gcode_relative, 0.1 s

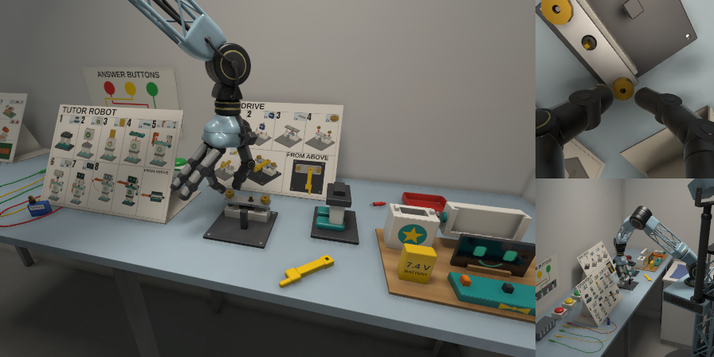R 685 47 97, -5 2 -100, -93 35 5, 19, tips 0 -23 175, 30 125 157, 0 20 178, -30 124 158. Base. Camera 248 -341 369, 78 48 -41, 53 -85 0

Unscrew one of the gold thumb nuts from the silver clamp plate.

G91 G1 X0.4 Y-0.2 Z-1.5 A0.0 B0.0 C0.0 S14.7
M100 (thumb) 0.0 2.3 -0.9
M100 (index) 0.0 -1.6 1.1
M100 (middle) 0.0 -4.8 -1.6
M100 (ring) 0.0 -1.2 0.8
